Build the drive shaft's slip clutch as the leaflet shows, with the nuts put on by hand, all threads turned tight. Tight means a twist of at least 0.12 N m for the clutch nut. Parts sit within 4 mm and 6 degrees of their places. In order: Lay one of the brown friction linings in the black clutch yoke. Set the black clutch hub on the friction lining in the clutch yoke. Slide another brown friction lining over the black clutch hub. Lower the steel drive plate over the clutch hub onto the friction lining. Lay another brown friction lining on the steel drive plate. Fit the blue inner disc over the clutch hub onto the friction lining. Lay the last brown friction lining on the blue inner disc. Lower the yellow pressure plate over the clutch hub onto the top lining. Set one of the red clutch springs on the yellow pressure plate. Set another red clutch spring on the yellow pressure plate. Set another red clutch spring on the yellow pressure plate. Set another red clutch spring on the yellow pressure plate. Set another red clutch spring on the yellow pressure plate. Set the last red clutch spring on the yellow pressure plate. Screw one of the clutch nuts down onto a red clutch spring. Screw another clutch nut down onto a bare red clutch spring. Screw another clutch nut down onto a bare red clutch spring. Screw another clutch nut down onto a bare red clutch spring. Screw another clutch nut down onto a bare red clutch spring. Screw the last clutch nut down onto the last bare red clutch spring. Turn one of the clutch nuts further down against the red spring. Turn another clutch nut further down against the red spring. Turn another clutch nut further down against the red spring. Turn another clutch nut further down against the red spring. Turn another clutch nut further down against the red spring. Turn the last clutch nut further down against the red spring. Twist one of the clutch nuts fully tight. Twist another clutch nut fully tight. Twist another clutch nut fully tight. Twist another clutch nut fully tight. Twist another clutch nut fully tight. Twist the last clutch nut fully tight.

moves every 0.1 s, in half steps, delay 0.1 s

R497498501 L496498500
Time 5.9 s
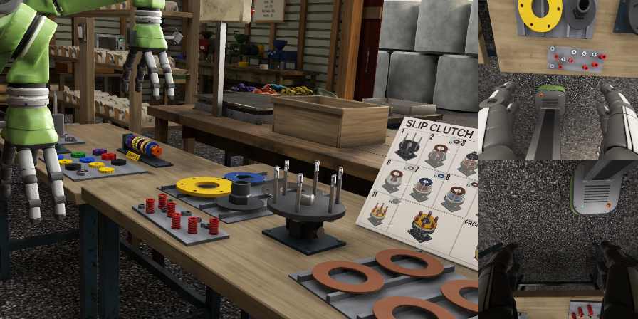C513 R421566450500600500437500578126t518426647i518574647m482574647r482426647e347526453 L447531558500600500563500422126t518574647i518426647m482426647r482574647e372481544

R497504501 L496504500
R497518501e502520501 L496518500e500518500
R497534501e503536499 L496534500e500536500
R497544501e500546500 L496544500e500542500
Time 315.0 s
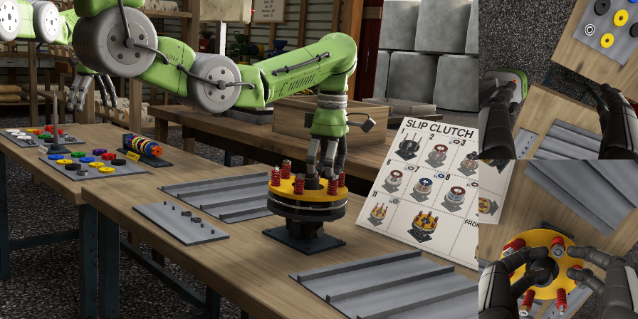C513 R548568519500600500479500402024t519480630i518520631m482520630r482480631e485517474 L392553646500600500546500589126t519574647i518426647m482426646r482574647e377495569

R502500480500390500500
R504500484500390500500
R506498485498398499500
R504498489500436500500
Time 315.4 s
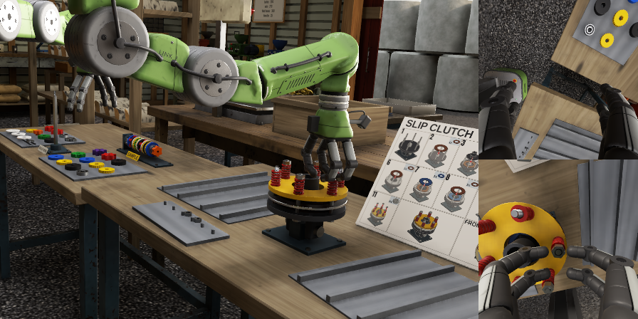C513 R548568515500600500557500418024t519480630i518520631m482520630r482480631e484514472 L392553646500600500546500589126t519574647i518426647m482426646r482574647e377495569

R501498494500476500500
hold
hold
R498498499500502500500t500503500i500497500m500497500r500503500
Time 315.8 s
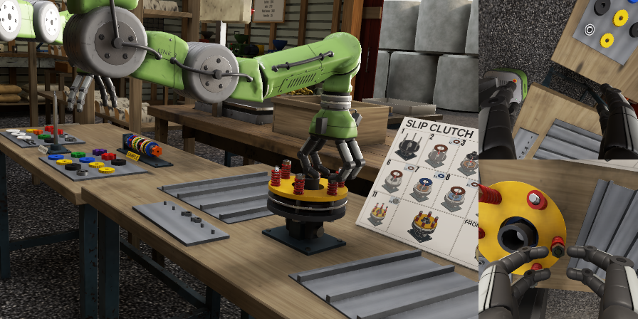C513 R549568514500600500572500431024t519480630i518520631m482520630r482480631e484513472 L392553646500600500546500589126t519574647i518426647m482426646r482574647e377495569

R498498499500504500500t500505500i500495500m500495500r500505500
R498500499500508500500i500495500r500505500
R497500501500518500500t500501501i500499500m500499500r500501500
R494498506502554501500t500502499i500494497m500494497r500506497
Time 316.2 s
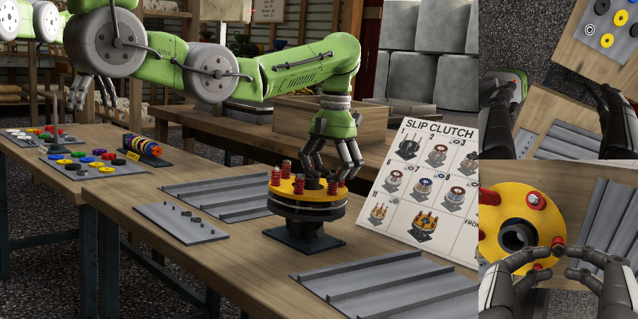C513 R549568514500600500569500427016t519484630i518516631m482515630r482485631e484513472 L392553646500600500546500589126t519574647i518426647m482426646r482574647e377495569

R492498509503590499500t500507495i500486492m500487492r500513492
R493500512501606498500t500512492i500480487m500481488r500519488
R494498515500608500500t500510494i500483490m500488493r500512493
R498496515500610500500t500510496i500485493m500493498r500507498
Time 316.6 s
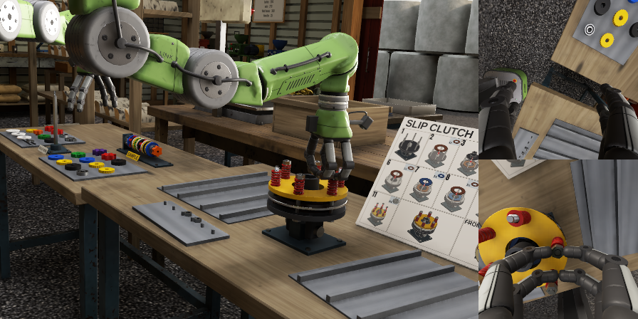C513 R548568517500600500510500400012t519485629i518514629m482506625r482494625e484517474 L392553646500600500546500589126t519574647i518426647m482426646r482574647e377495569

R501496514500610500500t500508497i500488495m500496500r500504500
R506496513500610500500t500505498i500491496m500499501r500501501
R509498512500610500500t500504498i500493497m500501502r500499501
R511498509500610500500t499503499i500495498m500503502r500498502
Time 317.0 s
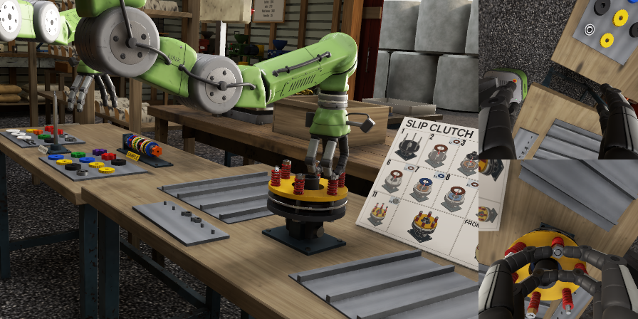C513 R549568520500600500434500425012t519486630i518514631m482506627r482494627e487518476 L392553646500600500546500589126t519574647i518426647m482426646r482574647e377495569

R512498507501610498500t499502499i500496498m500504502r500497502
R514500503501610498500t500502499i500497498r500497501
R514500499500610500500t500501499m500503501r500497501
R514500496502610501500i500497499r500497501
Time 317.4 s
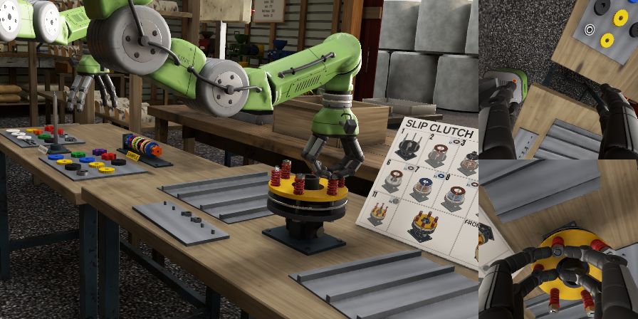C513 R552568522500600500400500498014t518485631i518514631m482510629r482491629e490520478 L392553646500600500546500589126t519574647i518426647m482426646r482574647e377495569

R514500492500610500500i500498499m500502501
R513498489500610500500t500501500m500502501
R511498488500610500500
R509500484501610498500
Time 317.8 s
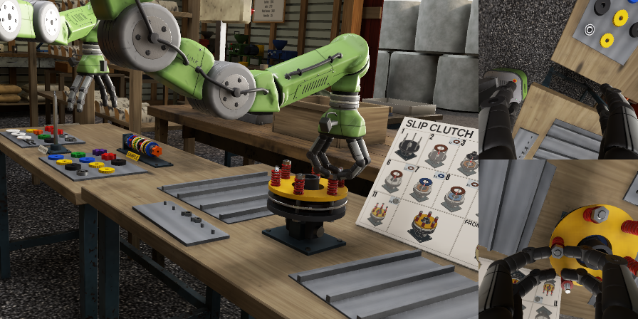C513 R555568521500600500431500572014t518484631i518515631m482512630r482488630e492521478 L392553646500600500546500589126t519574647i518426647m482426646r482574647e377495569

R505498482501610498500r500499500
R502500480502610501500
R499500481502610501500
R494498483500610500500
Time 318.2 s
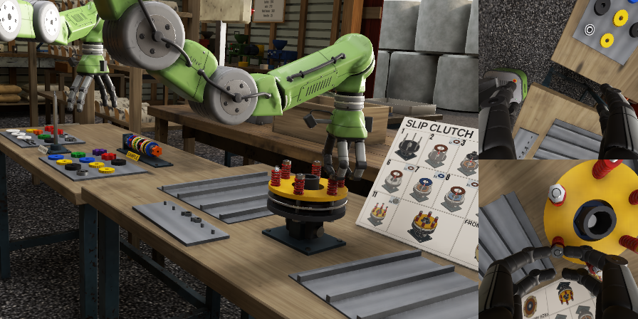C513 R557568517500600501506499600015t518484631i518515631m482512630r482488630e493523476 L392553646500600500546500589126t519574647i518426647m482426646r482574647e377495569

R491498483500610500500t500502499
R488500484500610500500i500497499m500499500r500501500
R487500486500608500500
R484498488500608500500
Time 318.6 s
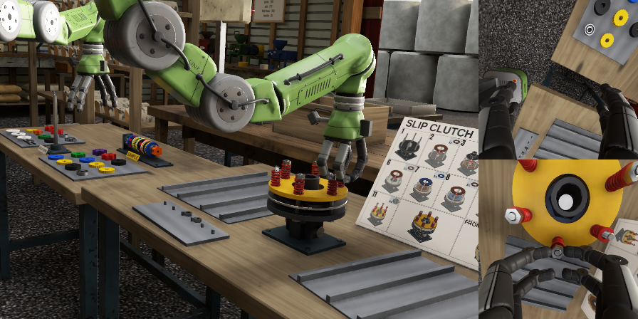C513 R555568514500600500577500563014t518484631i518515631m482512630r482488630e491526475 L392553646500600500546500589126t519574647i518426647m482426646r482574647e377495569

R483498493500602500500
R489498496500564500500
R495498497500524500500m500501500
Ri500497499r500499500
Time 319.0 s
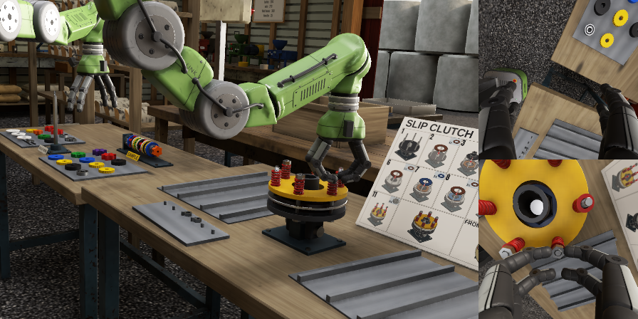C513 R553568513500600500600500510014t518485631i518515631m482512630r482488630e489528474 L392553646500600500546500589126t519574647i518426647m482426646r482574647e377495569

hold
R498498496500498500500t500501499i500498499
R499498497500492500500t500501500i500499500r500501500
R501498498500480500500t500499500i500501500r500501500
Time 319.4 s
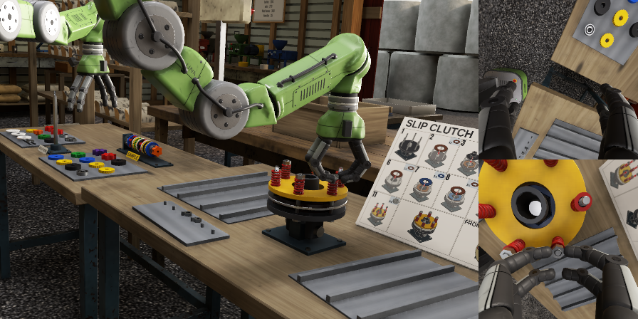C513 R553568513500600500600500510015t518485630i518515631m482512630r482488630e489528474 L392553646500600500546500589126t519574647i518426647m482426646r482574647e377495569

R506498501500444500500t500498500i500501500m500501500r500499500
R511498501500408500500t500497500i500502500m500502500r500497500
R513498505500394500500t500497500i500503500m500503500r500496500
R511498509500390500500t500497500i500504500m500504500r500495500
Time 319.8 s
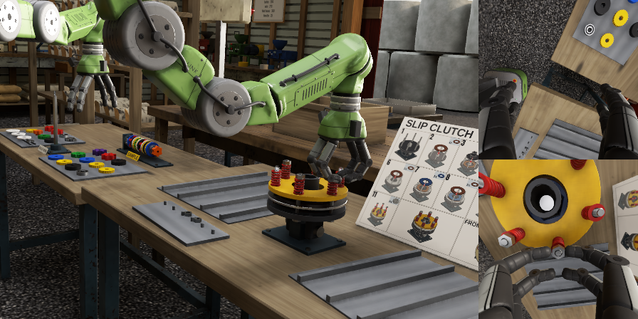C513 R555568514500600500583500556019t518482631i518517631m482514630r482487630e491526475 L392553646500600500546500589126t519574647i518426647m482426646r482574647e377495569

R509498512500390500500r500497500
R505498515500388500500i500501499m500504500r500496500
R501498514500388500500
R498498515500388500500r500498501
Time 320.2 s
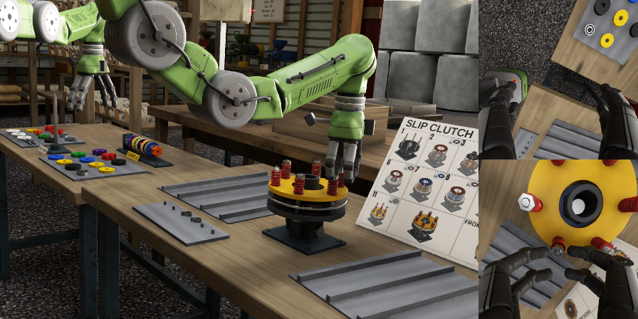C513 R556568517500600500514500599024t518480631i518520631m482518630r482482630e493523477 L392553646500600500546500589126t519574647i518426647m482426646r482574647e377495569

R496498516500390500500
R492498514500390500500m500501501
R490498510500390500500
R486498508500390500500
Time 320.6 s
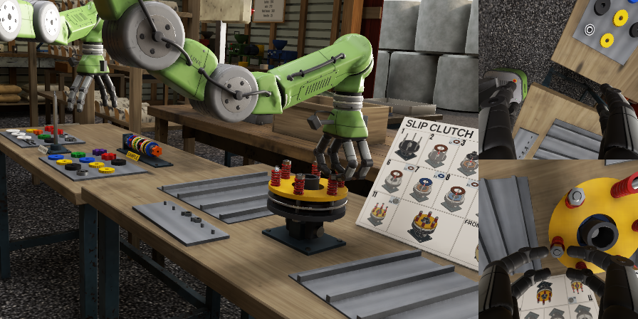C513 R556568520500600500437500577024t518480631i518520630m482519630r482481631e492521478 L392553646500600500546500589126t519574647i518426647m482426646r482574647e377495569

R483498506500388500500
R482498504500388500500
R481498501500390500500
R481498496500390500500
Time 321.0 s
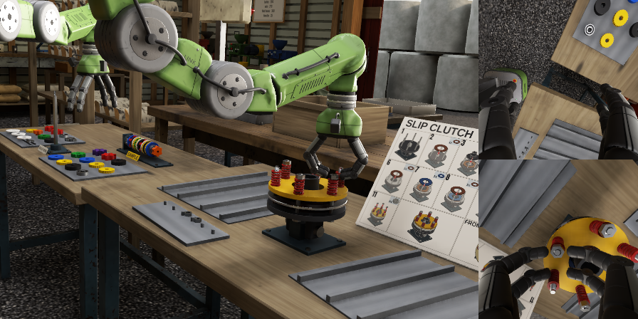C513 R552568522500600500400500505024t518480631i518520630m482520631r482481631e490520478 L392553646500600500546500589126t519574647i518426647m482426646r482574647e377495569

R483500493500390500500
R485500489500388500500
R486498488500388500500
R488498484500390500500
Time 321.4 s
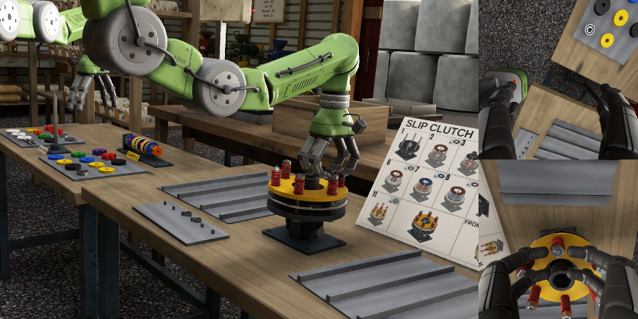C513 R549568521500600500429500430024t518480631i518520630m482520631r482481631e486519476 L392553646500600500546500589126t519574647i518426647m482426646r482574647e377495569

R492498482500390500500
R495498481500388500500
R499498481500388500500
R501500482500390500500
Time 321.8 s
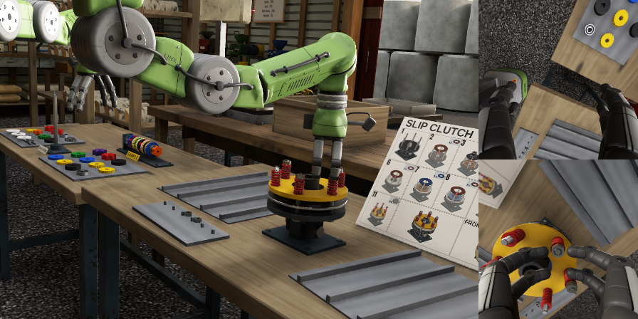C513 R548568517500600500505500400024t518480631i518520630m482520631r482481631e484517473 L392553646500600500546500589126t519574647i518426647m482426646r482574647e377495569

R505500482500390500500
R506498485500396500500
R506498490500436500500
R501500494500478500500
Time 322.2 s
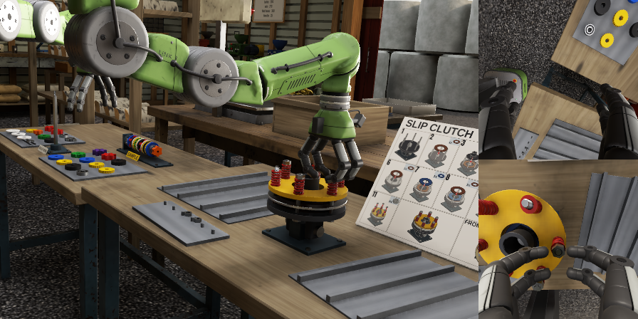C513 R549568514500600500572500431024t518480631i518520630m482520631r482481631e484514472 L392553646500600500546500589126t519574647i518426647m482426646r482574647e377495569

R499498497500496500500
R498498499
hold
Rt500503500i500497500m500497500r500503500
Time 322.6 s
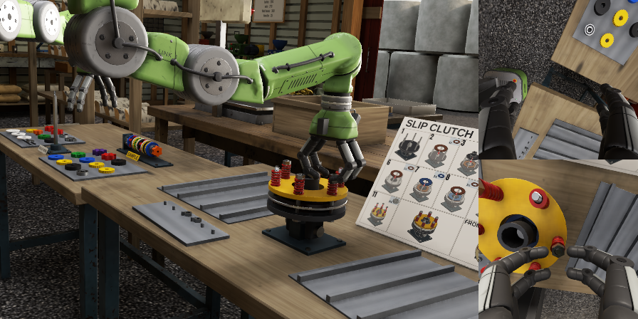C513 R549568514500600500575500434024t518480631i518520630m482520631r482481631e484514472 L392553646500600500546500589126t519574647i518426647m482426646r482574647e377495569

R498500499500502500500t500506500i500495500m500495500r500505500
R498500499500504500500m500495500
R498498499500508500500t500499500i500499500m500499500r500501500
R496498500500518500500t500502497i500494496m500494496r500506496
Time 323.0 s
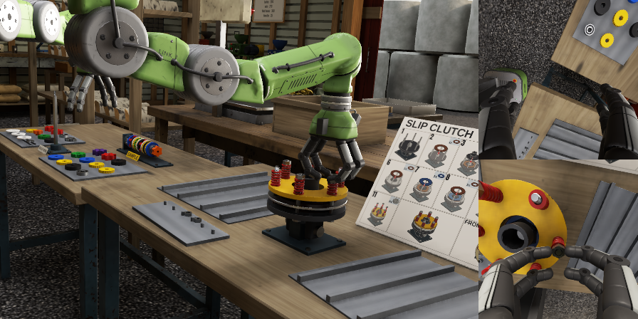C513 R549568514500600500573500432016t518484631i518516631m482515631r482485631e484514472 L392553646500600500546500589126t519574647i518426647m482426646r482574647e377495569

R494498503500552500500t500507495i500487492m500487492r500513492
R492500509500590500500t500511493i500482489m500483489r500517489
R492498514500608500500t500509495i500485491m500488493r500512493
R494498515501610498500t500510496i500485492m500492497r500507497
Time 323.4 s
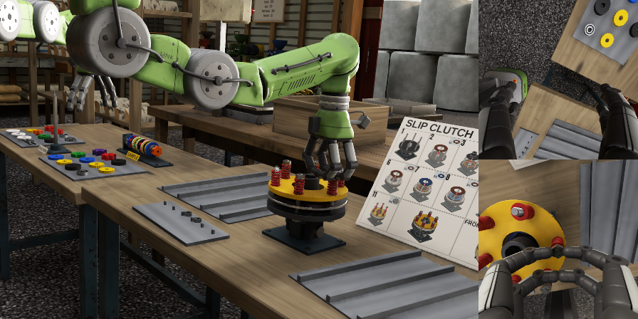C513 R548568516500600500524500403012t518486629i518514629m482507625r482494625e484516473 L392553646500600500546500589126t519574647i518426647m482426646r482574647e377495569

R498498515501610498500t500508497i500487494m500495499r500505499
R503498515500610500500t500506498i500490496m500497500r500503500
R505500515500612500500t500504499i500492497m500500501r500500501
R507500511500612500500t500502499i500494498m500502501r500498501
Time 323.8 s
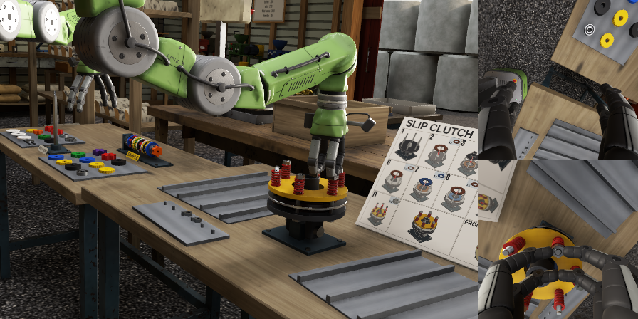C513 R548568520501600500445500417012t518486630i518514630m482507627r482494627e486519476 L392553646500600500546500589126t519574647i518426647m482426646r482574647e377495569

R511500509502612501500t500501500i500496499m500503502r500497502
R512500507502610501500i500497499m500504502r500497502
R514500503500610500500t500501500i500498499r500497502
R516500500500612500500m500503501r500497501
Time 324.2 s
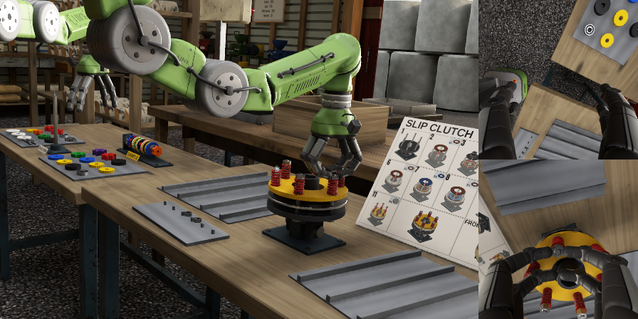C513 R551568522500600500401500485013t518485630i518514630m482510629r482490629e489520478 L392553646500600500546500589126t519574647i518426647m482426646r482574647e377495569

R516500496501612498500t500501500i500499499
R514500492501612498500m500502501r500498501
R513500489500612500500i500499500
R510498487502610501500
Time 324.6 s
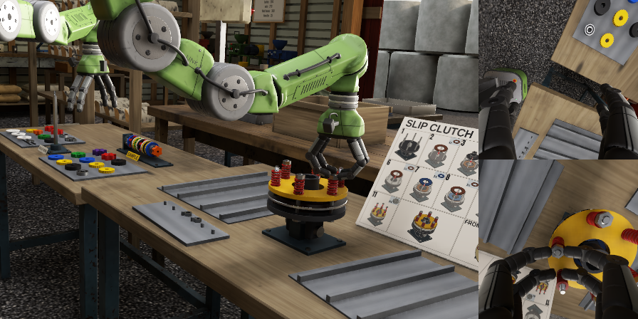C513 R555568521500600500423500563014t518485631i518515630m482512630r482488630e492521478 L392553646500600500546500589126t519574647i518426647m482426646r482574647e377495569

R506498485503610499500r500499500
R505500482500612500500t500501499m500501500
R502500480500612500500
R499498481500610500500
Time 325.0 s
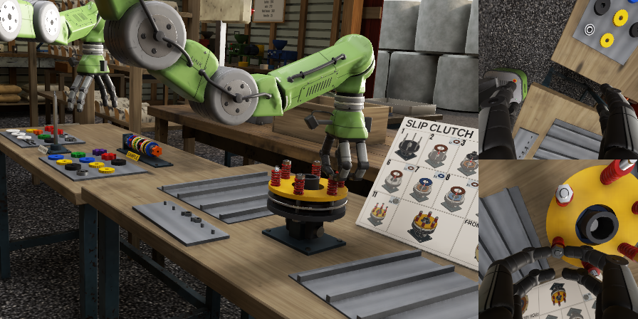C513 R557568518500600500495500600015t518485630i518515631m482513630r482487630e493523477 L392553646500600500546500589126t519574647i518426647m482426646r482574647e377495569

R494498483500610500500t500502499i500497499m500498499r500502499
R491498483500610500500t500503499i500496498m500497499r500503499
R488500484500612500500i500495498
R487498486500612500500t500504498m500497499r500503499
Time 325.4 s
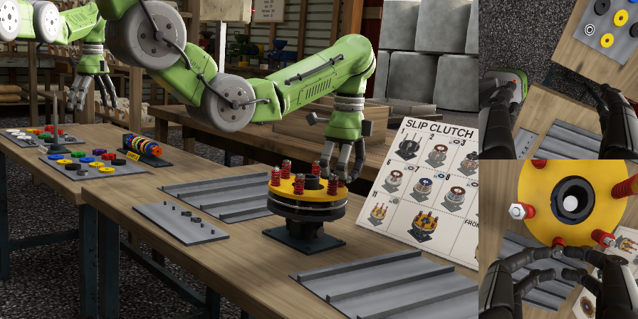C513 R555568514500600500570500571014t518485630i518515630m482511629r482489629e491526475 L392553646500600500546500589126t519574647i518426647m482426646r482574647e377495569

R483498490500610500500t500503499i500496499m500499500r500501500
R483498493500602500500t500502499r500499500
R489498496500566500500i500497499m500502501r500498501
hold
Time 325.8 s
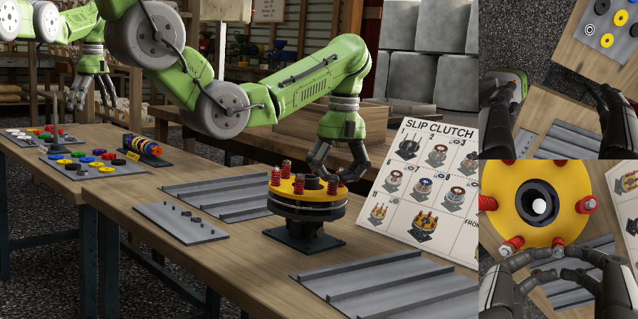C513 R552568513500600500600500510014t518485630i518515631m482510629r482490629e489528474 L392553646500600500546500589126t519574647i518426647m482426646r482574647e377495569

Rt500501500
Ri500498499
hold
Rt500500499i500499500
R499500497500498500500i500501500
R499498497500494500500t500499500m500501500r500498500
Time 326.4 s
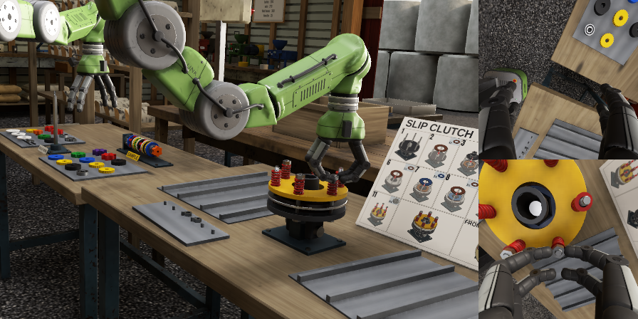C513 R552568513500600500600500509015t518485630i518516631m482512630r482489630e490528474 L392553646500600500546500589126t519574647i518426647m482426646r482574647e377495569

R501496498501488498500t500498500i500502500m500502500r500497500
R504492500501464498500t500497500i500503500m500503500r500497500
R506484501500444500500t500494500i500506500m500508500r500493500
R500464500500454500500i500504500m500508501r500493501
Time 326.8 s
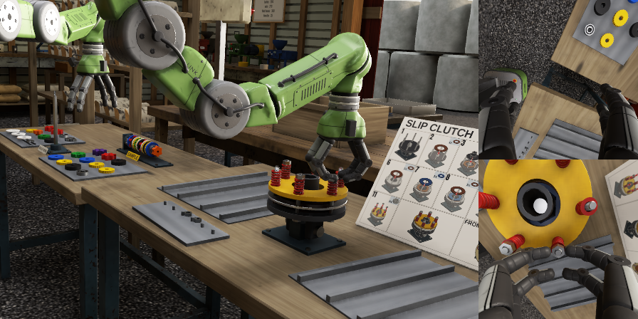C513 R553567514500600500594500533022t518481630i518519631m482515630r482485630e490527475 L392553646500600500546500589126t519574647i518426647m482426646r482574647e377495569

R488448505500468500500
R465458517500452500500r500496500
R442478529500426500500r500498500
R430494534499412502500m500501500
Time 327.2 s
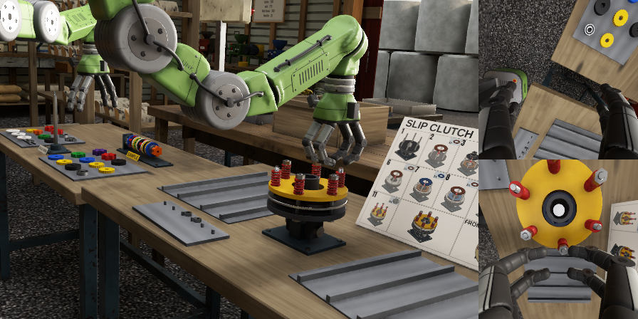C513 R547559517501600501574499567028t518478630i518522631m482521631r482479630e487524476 L392553646500600500546500589126t519574647i518426647m482426646r482574647e377495569

R432498535499410502500
R433500533500410500500
R433502533500410500500
R433502533499410502500
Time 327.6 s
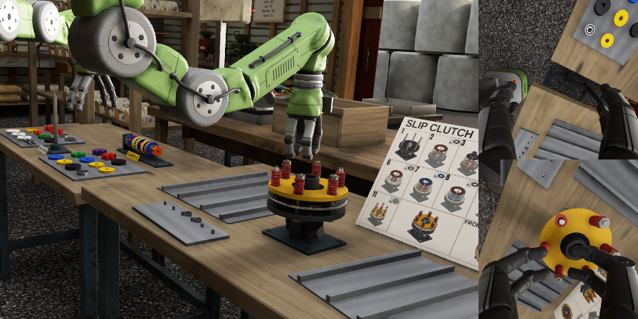C513 R532559525501600500516500599028t518478630i518522631m482521631r482479630e478524476 L392553646500600500546500589126t519574647i518426647m482426646r482574647e377495569

R435502534499410502500
R435502534500410500500
R433502533500410500500
R433502533500410500500
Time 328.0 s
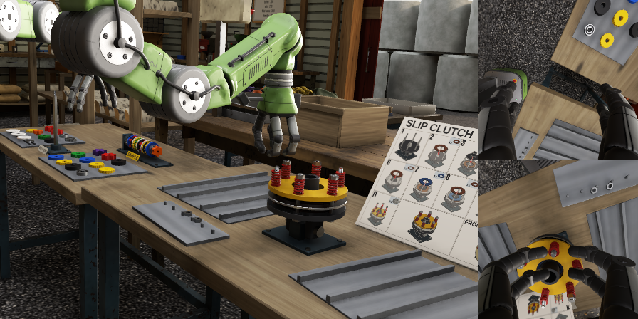C513 R517560533501600500450501587028t518478630i518522631m482521631r482479630e471523476 L392553646500600500546500589126t519574647i518426647m482426646r482574647e377495569

R433506533499410502500
R435518534499410502500
R435530534502410501500
R434548531502412501500
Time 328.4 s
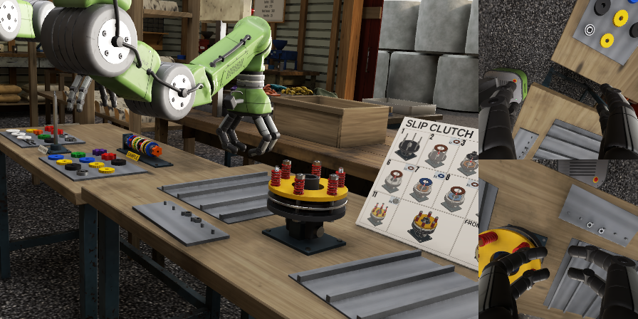C513 R503564540501600500407501536028t518478630i518522631m482521631r482479630e465523476 L392553646500600500546500589126t519574647i518426647m482426646r482574647e377495569

R434558531500412500500
R435564534500410500500
R435566534502410501500
R435568534502412501500
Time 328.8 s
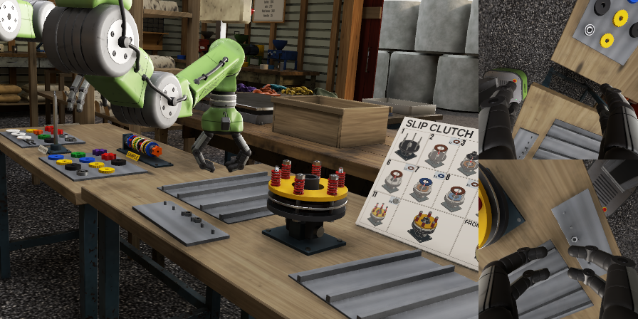C513 R488577548501600500405500469028t518478630i518522631m482521631r482479630e460527477 L392553646500600500546500589126t519574647i518426647m482426646r482574647e377495569

R436568532502410501500
R436566532502410501500
R437564531502416501500
R449558524502432501500
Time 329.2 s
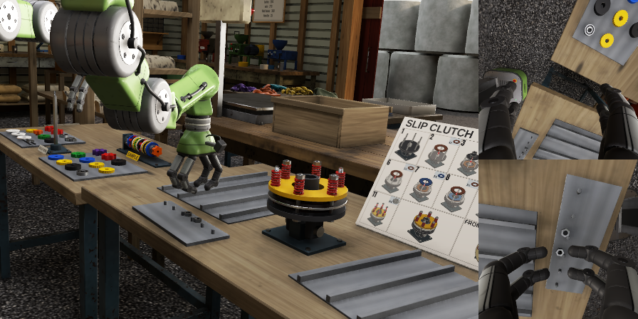C513 R474592555500600499444500417028t518478630i518522631m482521631r482479630e456530480 L392553646500600500546500589126t519574647i518426647m482426646r482574647e377495569

R468548516502454501500
R484526507502476501500
R496508500
hold
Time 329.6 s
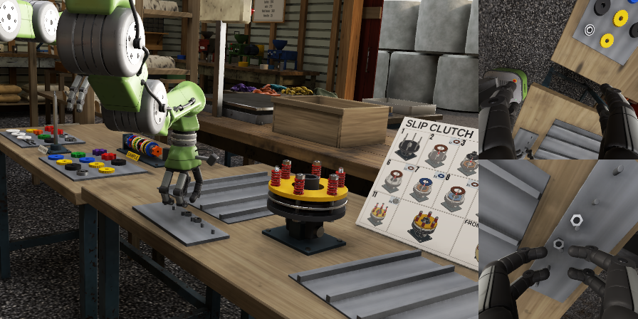C513 R469599558500600500465500406028t518478630i518522631m482521631r482479630e455530482 L392553646500600500546500589126t519574647i518426647m482426646r482574647e377495569

hold
hold
hold
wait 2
R502498497
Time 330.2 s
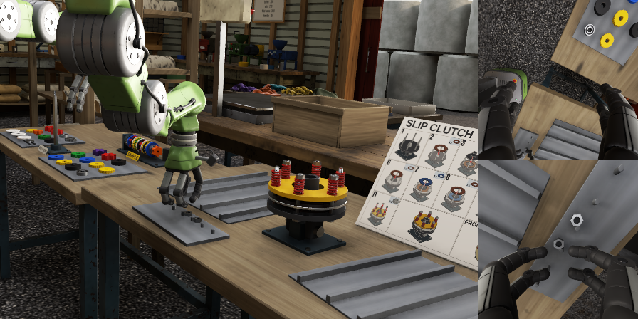C513 R469599558500600500464500407028t518478630i518522631m482521631r482479630e455530482 L392553646500600500546500589126t519574647i518426647m482426646r482574647e377495569

hold
R502498497
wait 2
R501516498501502498500
R500532496
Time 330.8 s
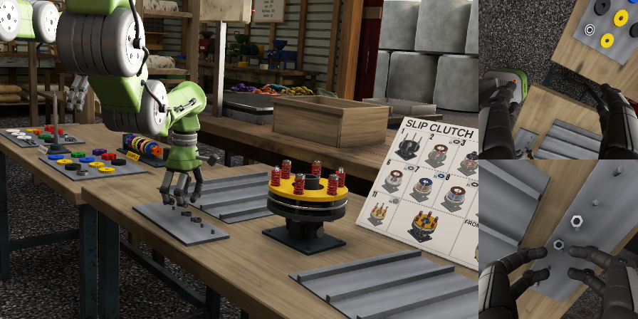C513 R470599558500600500464500407028t518478630i518522631m482521631r482479630e455531482 L392553646500600500546500589126t519574647i518426647m482426646r482574647e377495569

R500532496500502500500
R499524497
R501514498
hold
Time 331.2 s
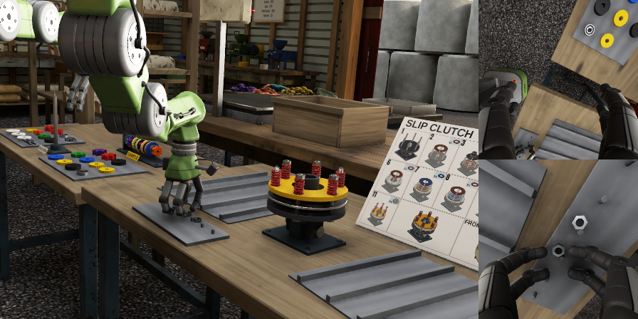C513 R470606558500600500463500407027t518478630i518521631m482521630r482479630e455532482 L392553646500600500546500589126t519574647i518426647m482426646r482574647e377495569

hold
hold
Rt500503500i500497500m500498500r500502500
Rt500506500i500495500m500495500r500505500
hold
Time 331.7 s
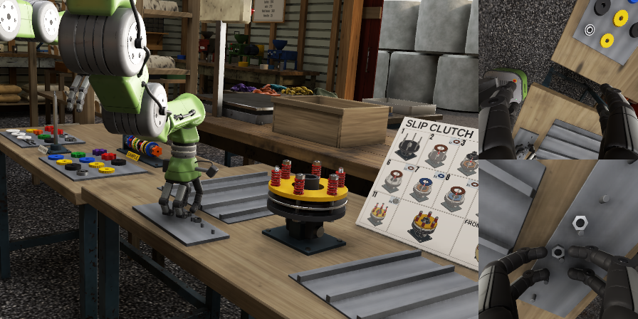C513 R470606558500600500463500407026t518479630i518521630m482521630r482480630e455532482 L392553646500600500546500589126t519574647i518426647m482426646r482574647e377495569

Ri500495500m500495500r500505500
Rt500502500i500496500m500496500r500504500
R500500496t500502500
Rt500501499i500495498m500495498r500505498
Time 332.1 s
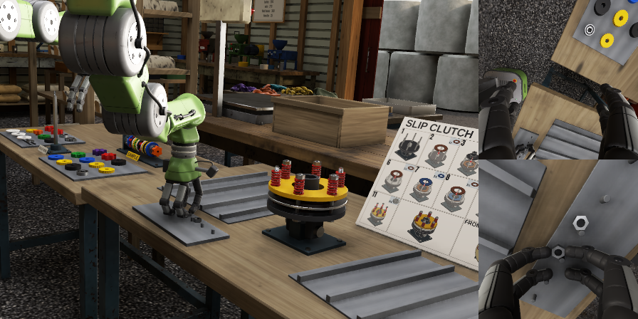C513 R470606558500600500463500407016t518484630i518516630m482516630r482485630e455532482 L392553646500600500546500589126t519574647i518426647m482426646r482574647e377495569

Rt500509494i500484491m500485491r500515491
Rt500515490i500477484m500478485r500522485
Rt500512493i500482489m500485491r500515491
Rt501509496i500486493m500493498r500507498
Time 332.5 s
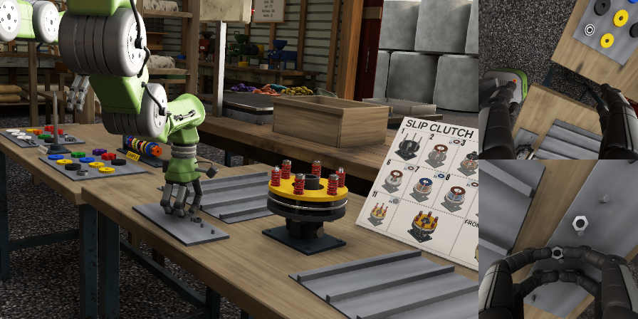C513 R470606558500600500463500407012t518485629i518513629m482507625r482494625e455532482 L392553646500600500546500589126t519574647i518426647m482426646r482574647e377495569

Rt501505498i500491497m500498501r500502501
Rt501502500i500497500m500503503r500497503
R501496498t500501500m500504502r500496502
R502474497500498500500t500502499m500503501r500497501
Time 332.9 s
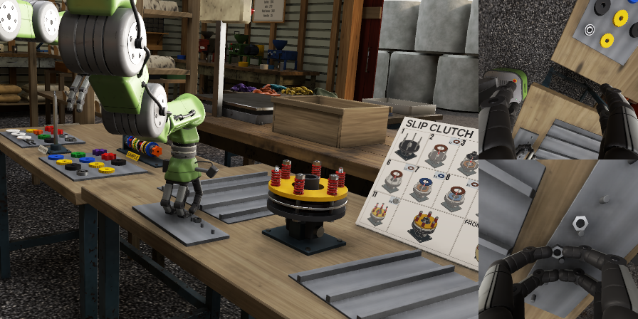C513 R470606558500600500463500407013t519485630i518514630m482508628r482493628e455532482 L392553646500600500546500589126t519574647i518426647m482426646r482574647e377495569

R509448492500494500500i500496498
R528432479500478500500
R546428464500462500500
R560428456500452500500
